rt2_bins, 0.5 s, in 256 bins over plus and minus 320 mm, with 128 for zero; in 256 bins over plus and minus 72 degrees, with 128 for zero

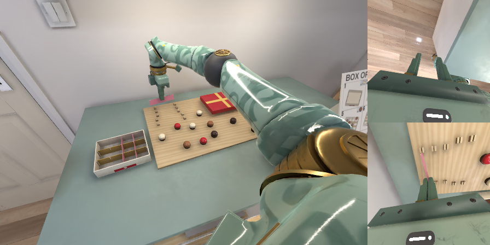R 671 -415 876, 1 0 -100, -94 34 -1, 0. L 551 201 899, 0 -1 -100, -45 -89 1, 38. Base. Head -46 42. Camera 188 -61 1239, 51 -54 -67, -72 -69 0

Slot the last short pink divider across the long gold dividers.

0 114 178 133 128 128 187 254 128 128 128 128 128 128 167 128 128 128 128 128
